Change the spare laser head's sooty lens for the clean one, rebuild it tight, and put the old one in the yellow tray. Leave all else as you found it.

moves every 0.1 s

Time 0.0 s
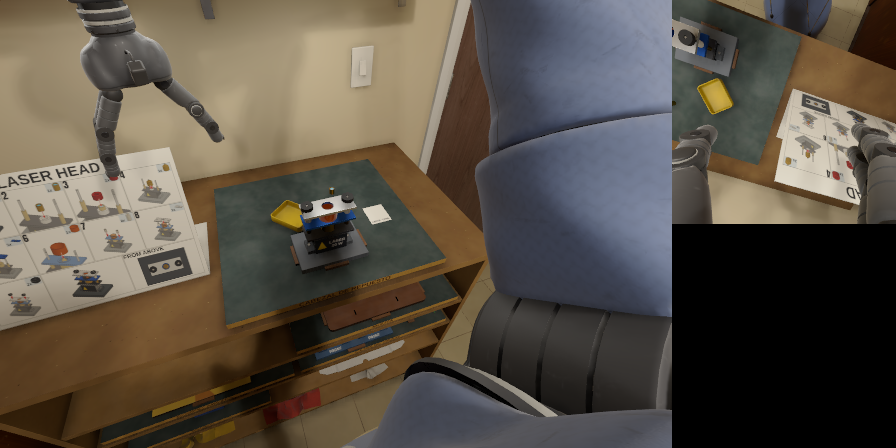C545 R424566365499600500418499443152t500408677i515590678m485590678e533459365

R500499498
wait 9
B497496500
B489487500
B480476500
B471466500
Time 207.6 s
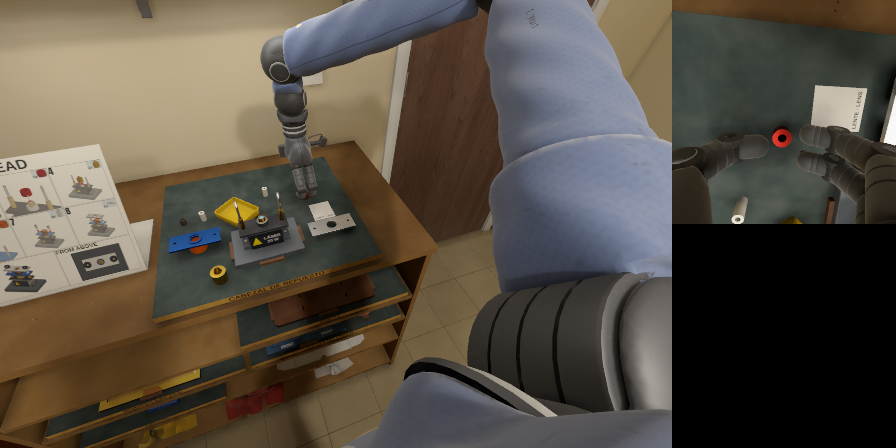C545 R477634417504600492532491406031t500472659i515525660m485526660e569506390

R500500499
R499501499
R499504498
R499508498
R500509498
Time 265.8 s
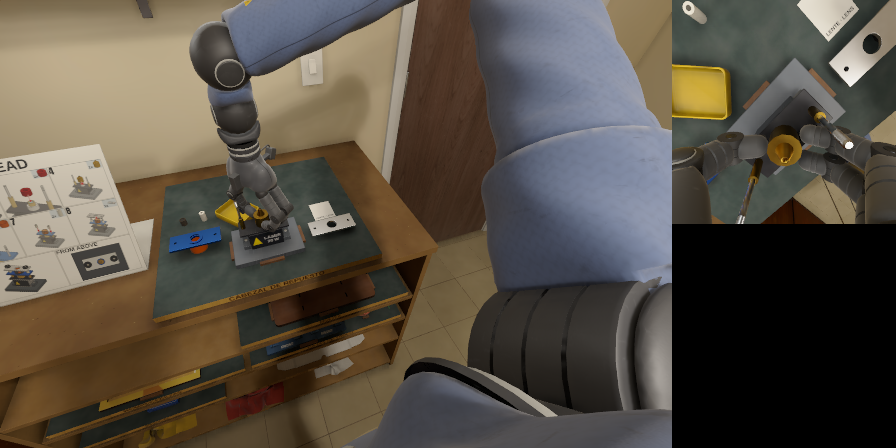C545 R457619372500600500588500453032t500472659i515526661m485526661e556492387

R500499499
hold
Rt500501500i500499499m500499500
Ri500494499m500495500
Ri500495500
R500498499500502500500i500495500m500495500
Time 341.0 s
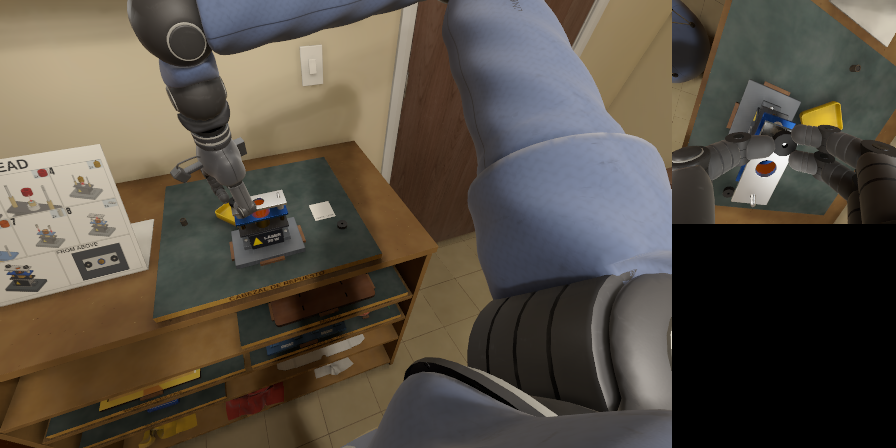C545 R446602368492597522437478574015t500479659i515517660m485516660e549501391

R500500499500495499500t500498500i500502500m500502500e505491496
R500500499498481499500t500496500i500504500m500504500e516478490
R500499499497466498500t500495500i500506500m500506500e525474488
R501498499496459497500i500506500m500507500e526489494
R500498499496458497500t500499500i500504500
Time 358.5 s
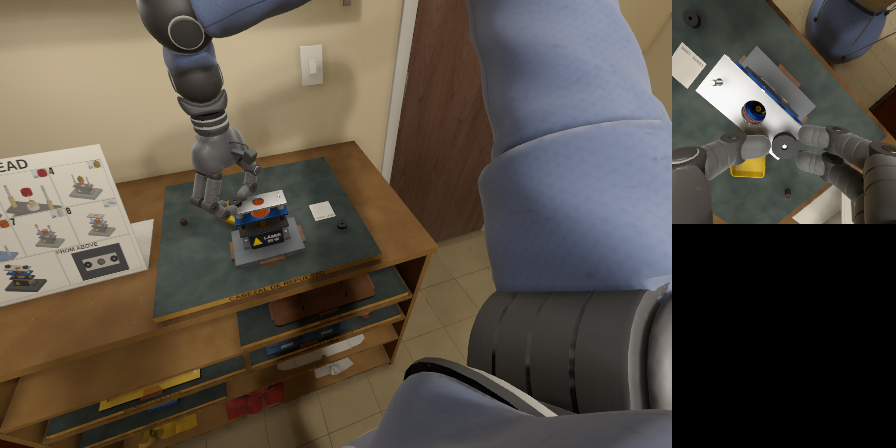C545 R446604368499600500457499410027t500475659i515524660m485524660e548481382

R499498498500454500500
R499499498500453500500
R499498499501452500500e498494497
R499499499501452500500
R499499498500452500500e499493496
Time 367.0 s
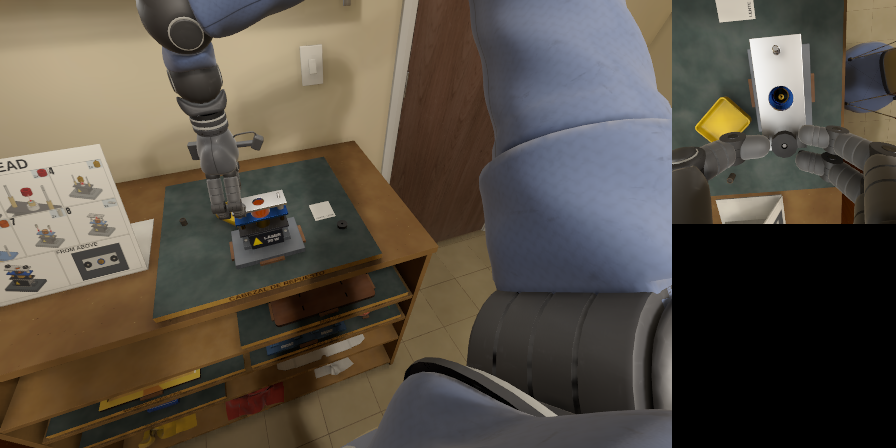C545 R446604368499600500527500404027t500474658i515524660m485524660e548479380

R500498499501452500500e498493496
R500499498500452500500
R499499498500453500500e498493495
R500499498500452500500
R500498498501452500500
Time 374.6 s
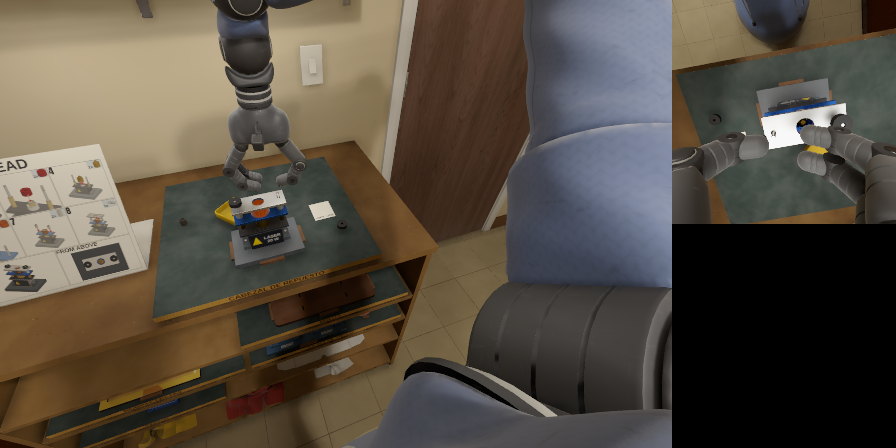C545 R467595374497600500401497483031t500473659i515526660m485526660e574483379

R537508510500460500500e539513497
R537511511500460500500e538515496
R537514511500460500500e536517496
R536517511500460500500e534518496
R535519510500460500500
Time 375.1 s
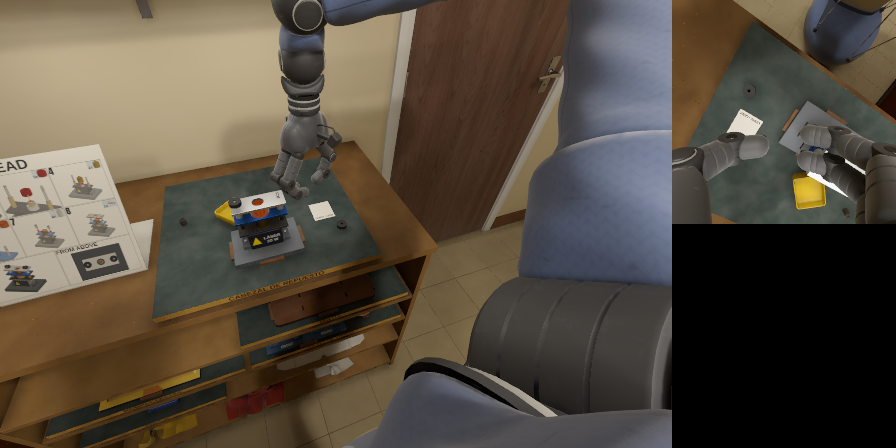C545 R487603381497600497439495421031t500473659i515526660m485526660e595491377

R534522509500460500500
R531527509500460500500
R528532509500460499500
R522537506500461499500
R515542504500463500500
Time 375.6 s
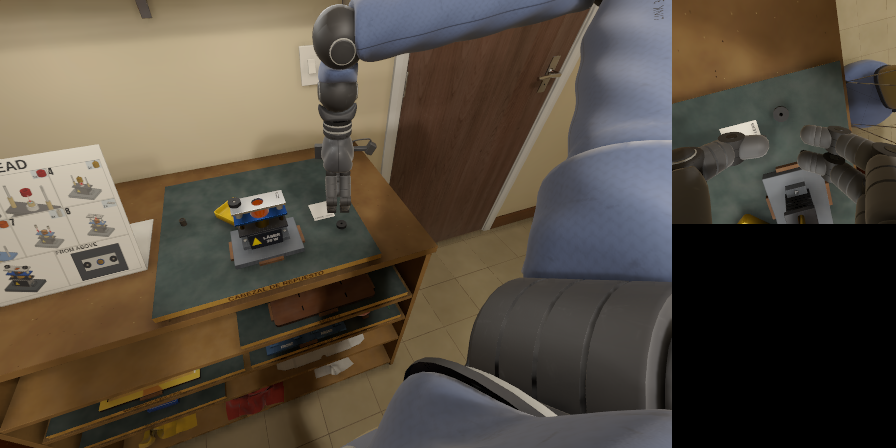C545 R503619386500600494510495401031t500473659i515526660m485526660e606504377

R509540502501474500500
R503531500
R500518498501498500500e497507504
R499506498e499502501
hold
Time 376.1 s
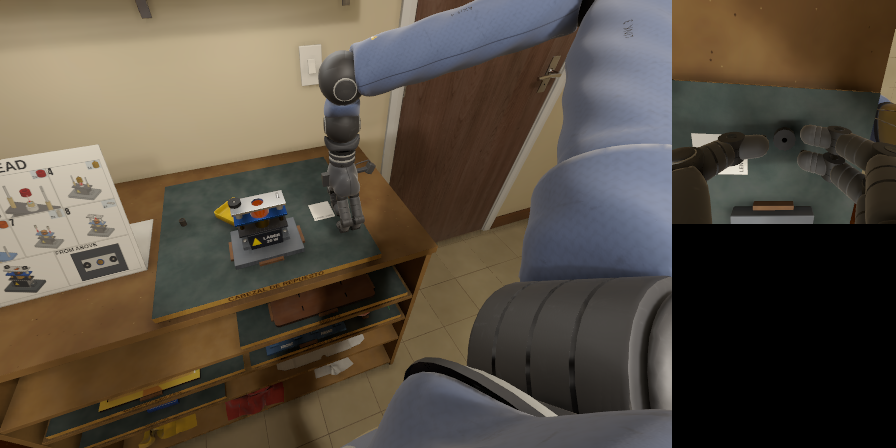C545 R505634386501600495532495406031t500473659i515526660m485526660e604509380

hold
hold
hold
R499501498
R498504497
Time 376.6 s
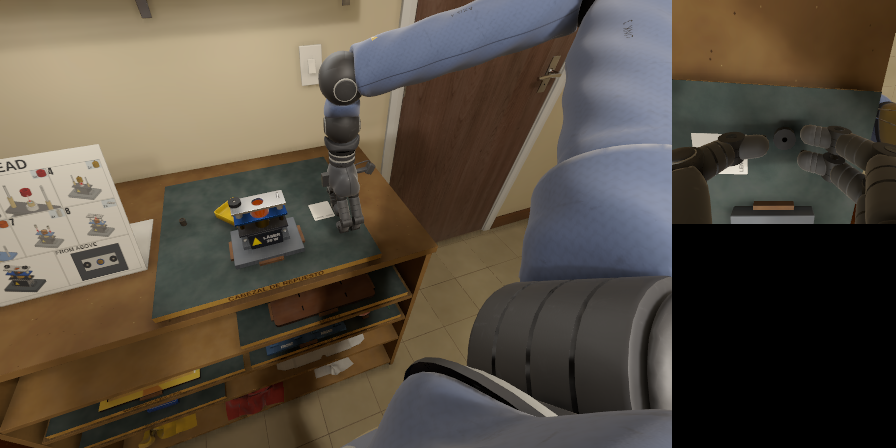C545 R505635386501600495532495405031t500473659i515526660m485526660e604509380

R499507498
R499509499
R499508499
R499506498e502512503
R500502498
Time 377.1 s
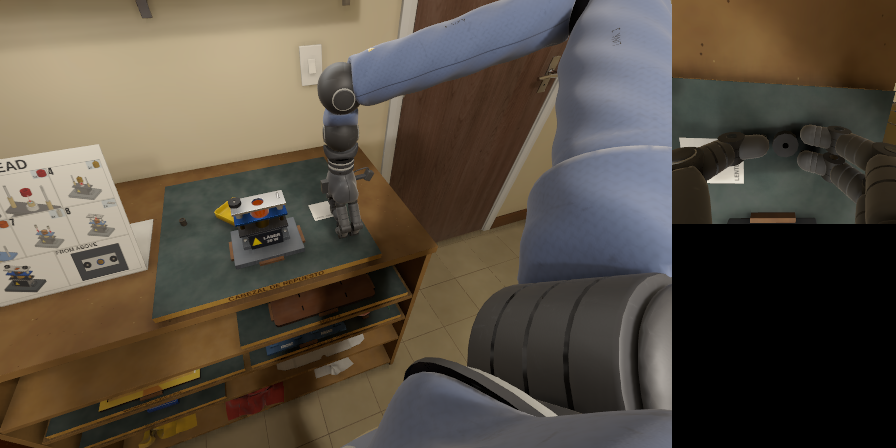C545 R505639386501600495532495405031t500473659i515526660m485526660e603513382

hold
hold
hold
Rt500507500i500495500m500495500
hold
Ri500495500m500495500
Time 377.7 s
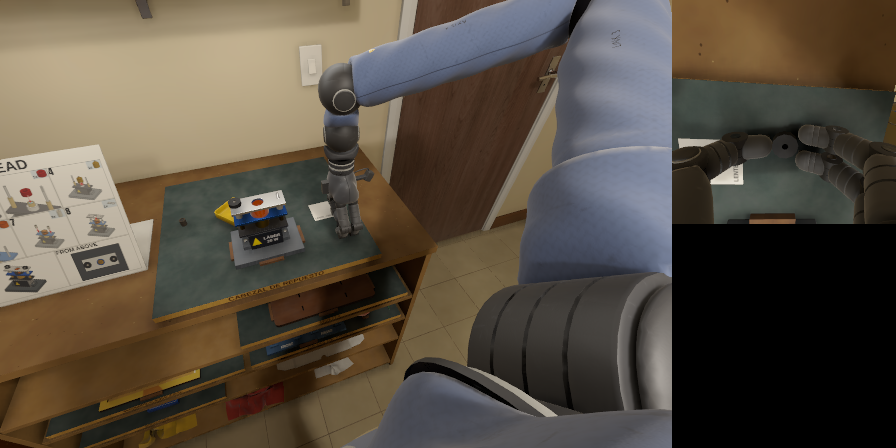C545 R505639386501600495532495405023t500477659i515523660m485523660e604513382

Rt500503500i500495500m500495500
Ri500495500m500495500
Rt500497500i500495500m500499500
Rt500499499i500500499m500499499
Rt500503498i500499499m500498498
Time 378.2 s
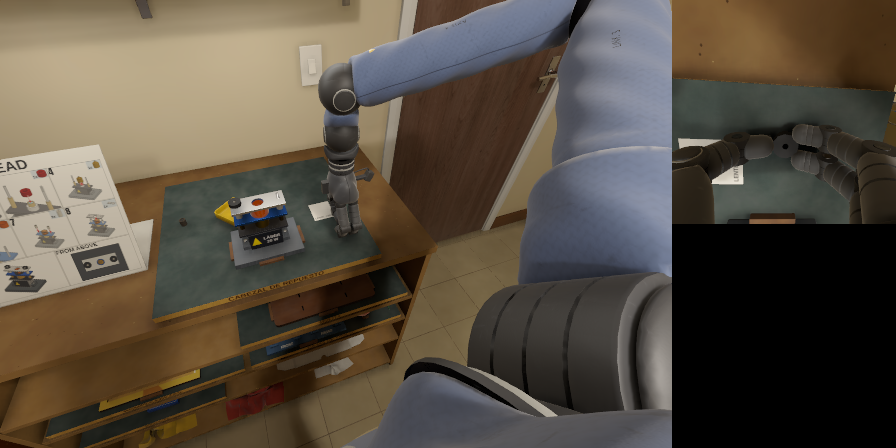C545 R505639386501600495532495405019t500477659i515518660m485519660e604513382

Rt500506497i500498498m500496498
Rt500504498i500498499m500497499
R500494499t500504499i500497499m500496499
R500485499t500504499
R498474498500493500500
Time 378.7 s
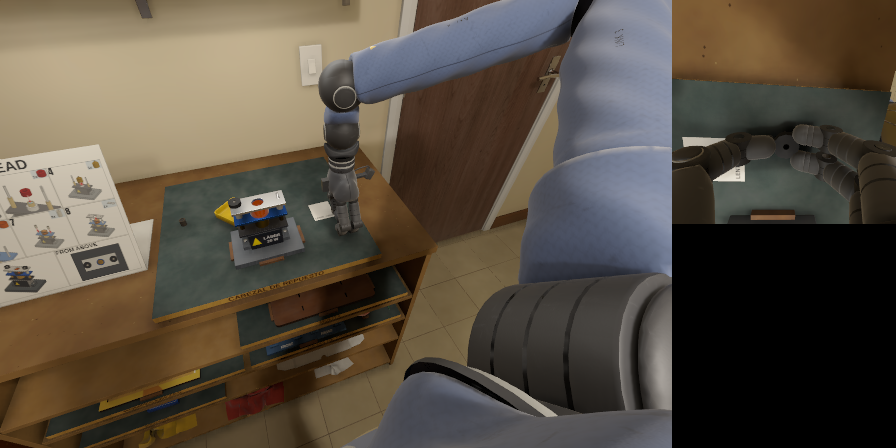C545 R505637386501600495532495405016t500480658i515518660m485518660e604513381

R496465497500481500500i500496499m500495498
R492459496500469499500t500505498e494476495
R486456495500460499500i500495498e486471496
R481458493500455499500t500506497m500494498e481471497
R479463492500454499500e479473498
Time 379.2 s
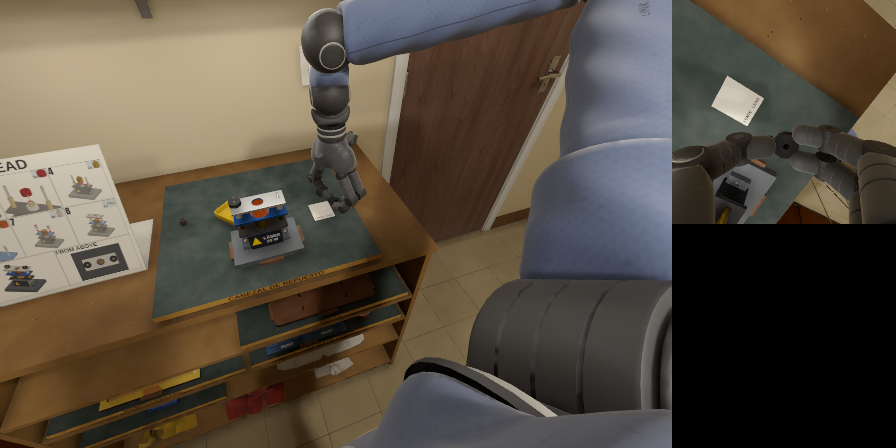C545 R499616384503600497580496440015t500480658i515518660m485518660e599499379

R478469492500455500500i500495498e479474497
R476472492500454500500
R476475491500454500500
R475477491500454500500e478482498
R475480491500454500500e478481497
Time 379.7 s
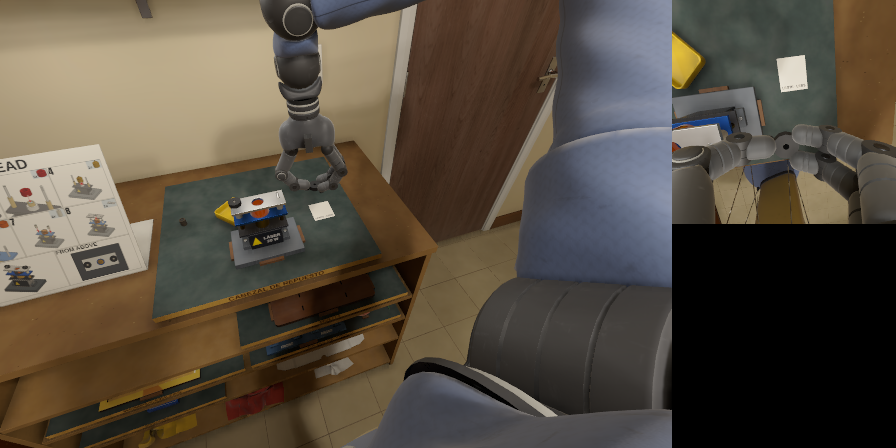C545 R487602381505600502597495522015t500480658i515517660m485517660e587486377

R474483490499455500500e480484497
R475486490499455500500e482487498
R477488492500454500500e484489498
R478490492500454500500e486491499
R479493492500454500500e488494499
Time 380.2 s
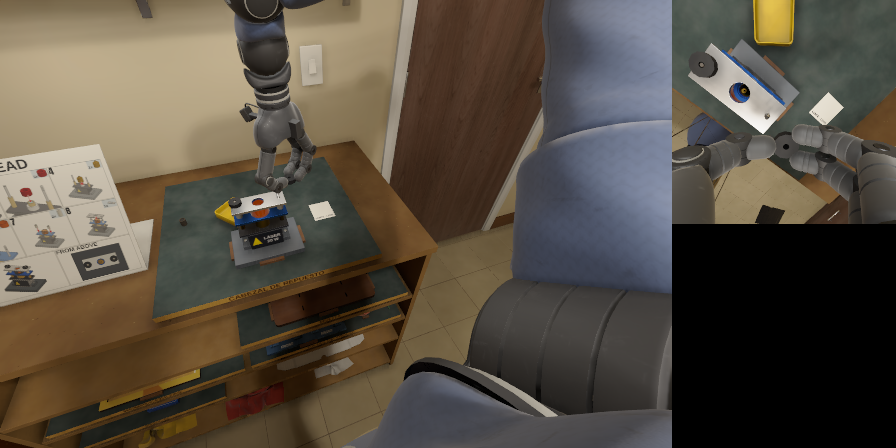C545 R474595377503600505547495588015t500480658i515517660m485517660e575477376

R483498493500454501500e492496499
R487503495500454501500
R492507496500465500500
R496509497500483500500
R499507498
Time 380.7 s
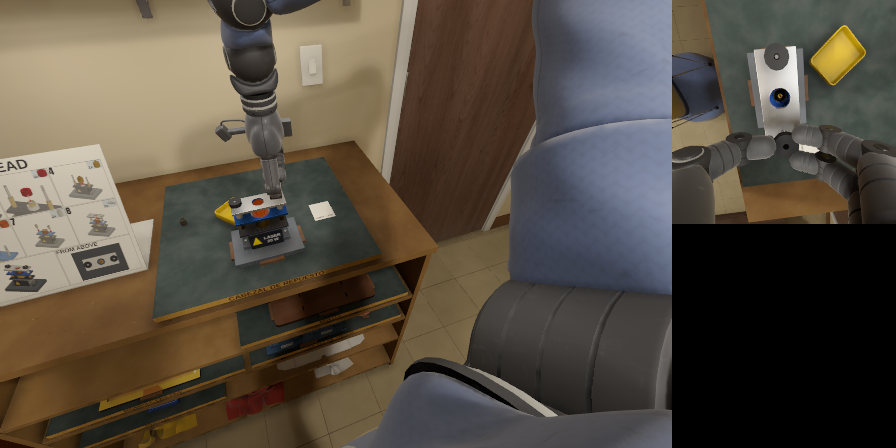C545 R468597375499600505481495598015t500480658i515517660m485517660e571476376

R500505499
R500503499
R500501498
hold
hold
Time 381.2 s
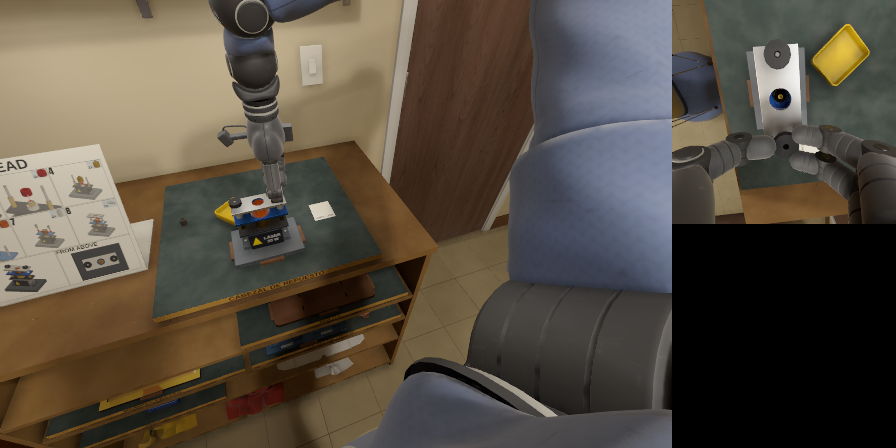C545 R468599375499600505481495598015t500480658i515517660m485517660e571477377

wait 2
R500500498501500499500
R501500498502500499500
R500501498502501499500
R500502498
R500502499
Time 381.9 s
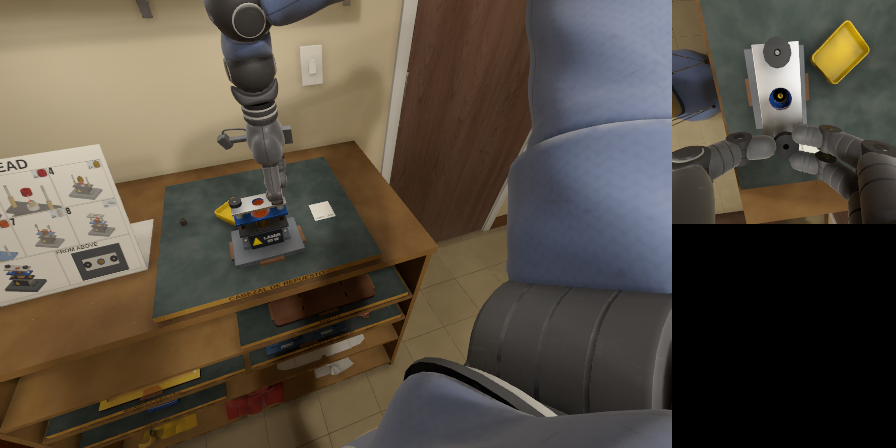C545 R468601375500600507482493598015t500480658i515517660m485517660e569477377

R500502499
R500502498t500506498m500494496
R500501498
R499500499
hold
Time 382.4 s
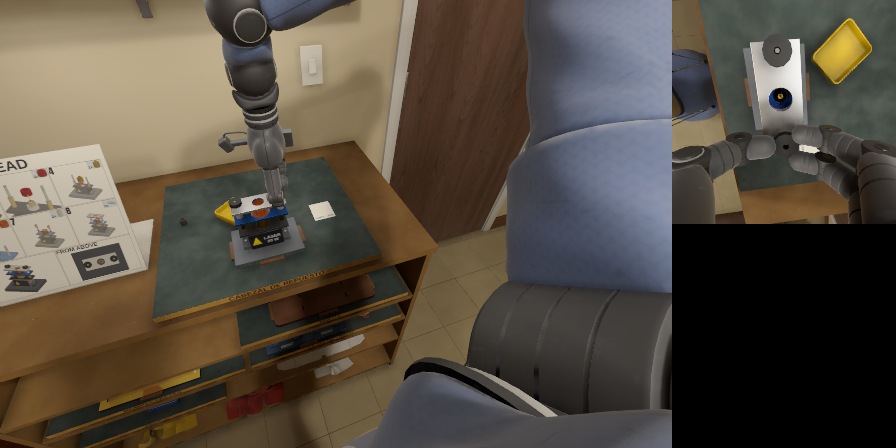C545 R468602375500600507482493598015t500480658i515517660m485517659e569478377

hold
hold
R500500499499500501500
R500502499497500501500
R500503499
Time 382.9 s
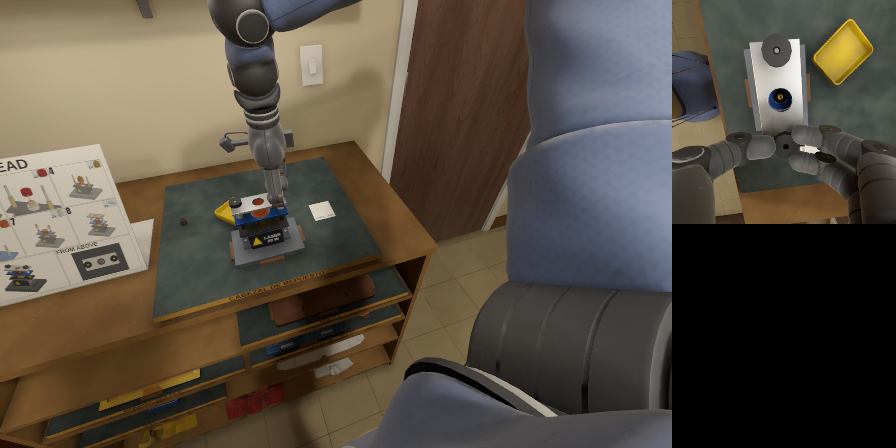C545 R468603375499600505482495598015t500480659i515517660m485517659e570479378

R500503499499503500500e500502501
R500502498500519500500e498502502
R499501498500537500500m500495499
R499502498500547500500e496507505
R499502498500549500500
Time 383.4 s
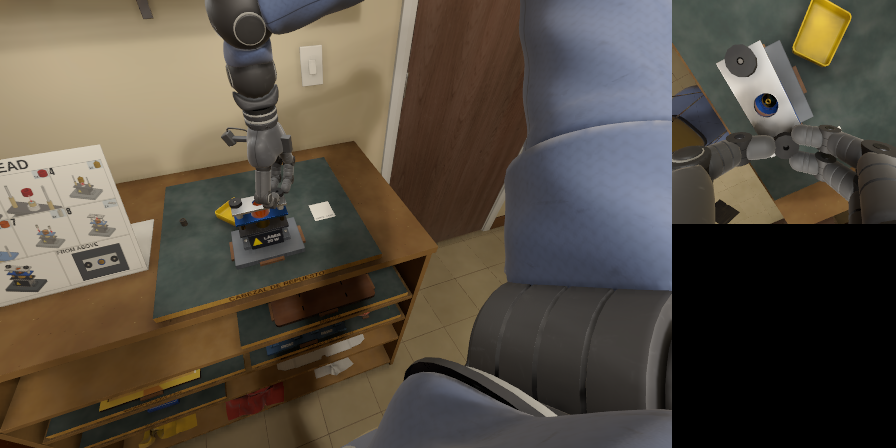C545 R468603375501600504518496598014t500480658i515517659m485517659e569480379

R499501498500550500500e497508505
R499501499500550500500
R499501499500551500500e499509505
R500502498500550500500
R500501498500550500500e501509505
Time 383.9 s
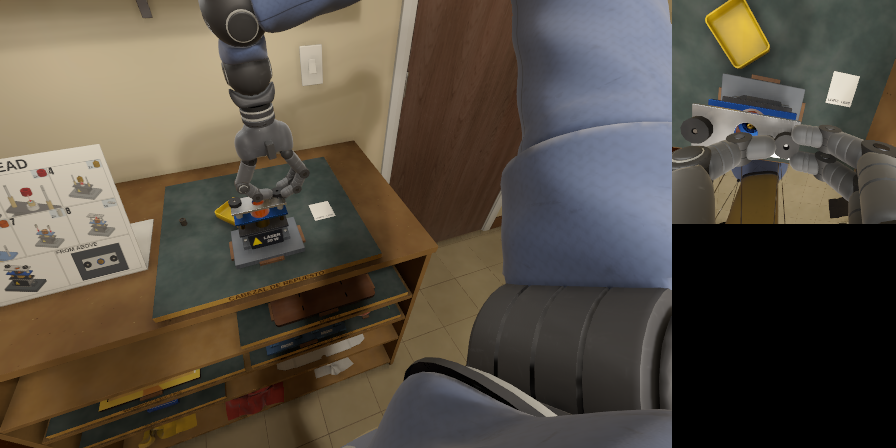C545 R468603375503600501593497536014t500480658i515517659m485517659e567483381

R499501499500551500500
R499501498500550500500e504511505
R500501498500550500500
R500501499500550500500e507512505
R500501498500550500500
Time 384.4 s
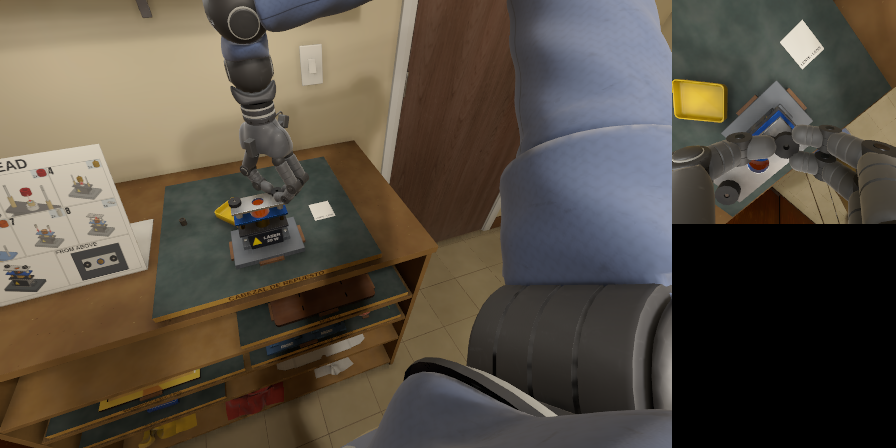C545 R467603376502600498584497446014t500480658i515517659m485517660e569487383

R500501498500549500500e508511504
R500501498500549500500
R500501498500549500500e508510503
R500501498500548500500
R500501498500548500500e508510503
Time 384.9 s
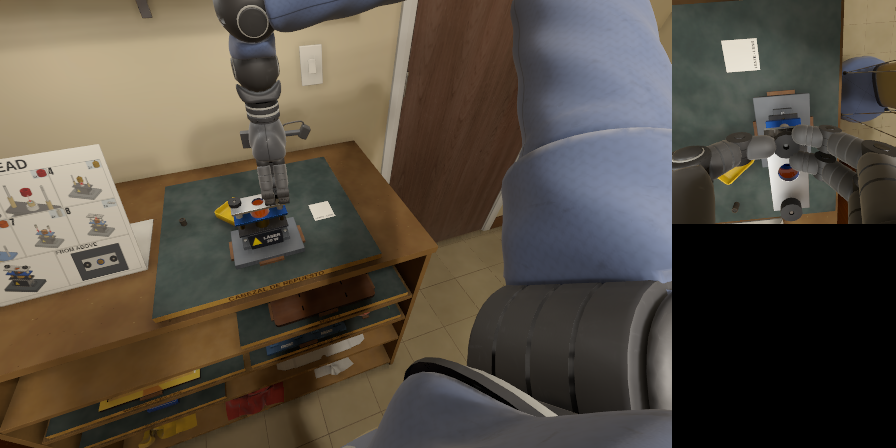C545 R468603376499600496510496401014t500480658i515517659m485517660e573492384

R500501498500548500500
R500501498500548500500e508510503
R500501498500547500500
R500501498500548500500e506508502
R500501498500547500500
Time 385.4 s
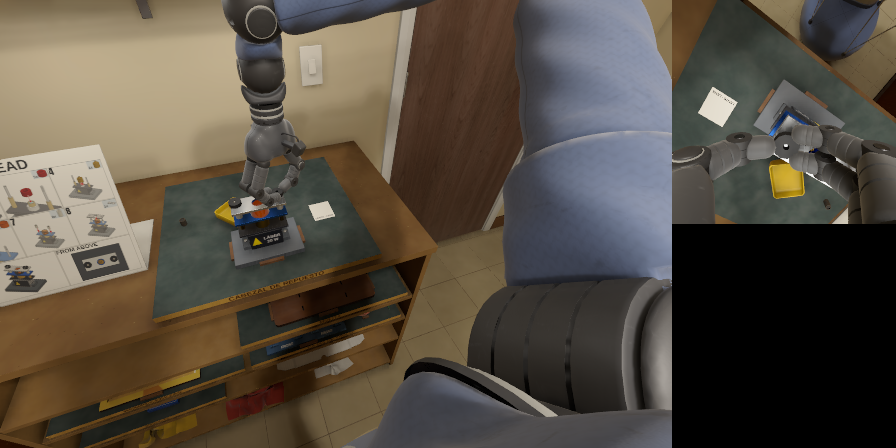C545 R468603376496600498429496429014t500480658i515517659m485517660e576495385

R500501498500547500500e504507502
R499501498500548500500
R499501498500549500500e502506502
R500501498500548500500
R500501498500547500500e500502501
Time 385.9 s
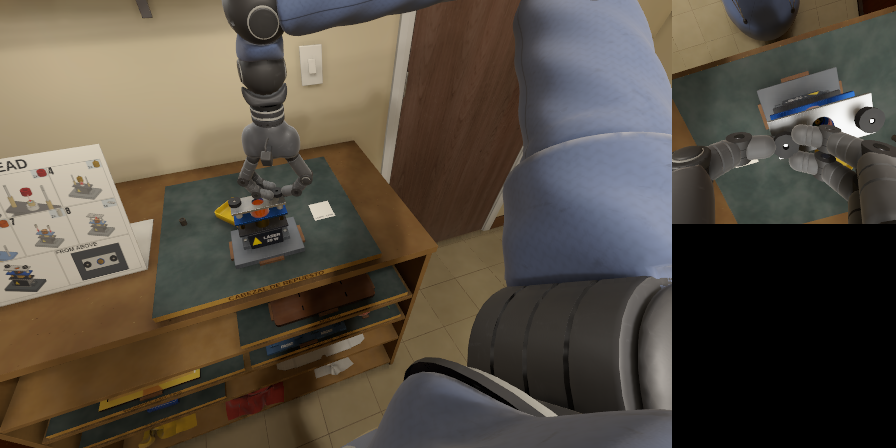C545 R468603376495600502401495510014t500480658i515517659m485517660e577497386

R499501498499546500500e497488496
R499501498500546500500e496487496
R499501498500547500500
R500501498500537500500e498503502
R500501499500519500500
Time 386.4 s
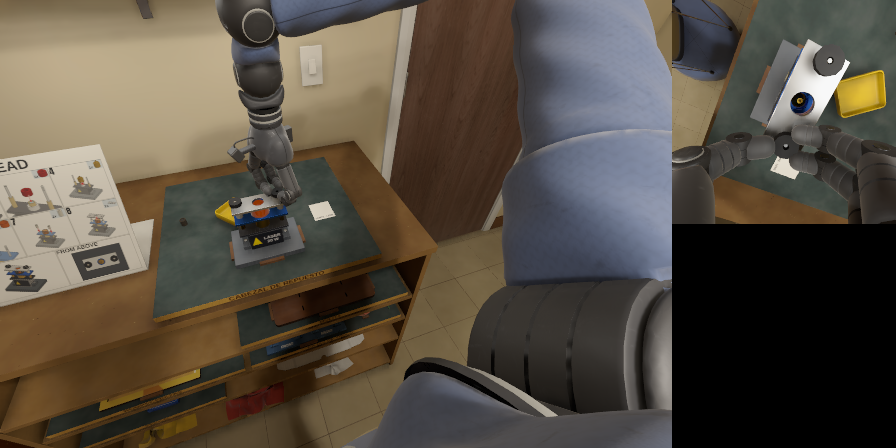C545 R468603375497600504438495579014t500480658i515517659m485517660e574493385

hold
hold
R500501499500499500500t500504498i500496498m500496498e502499499
Rt500501500i500499500m500499500e501494497
R500501499500499500500t500499500i500501500m500501500e501492496
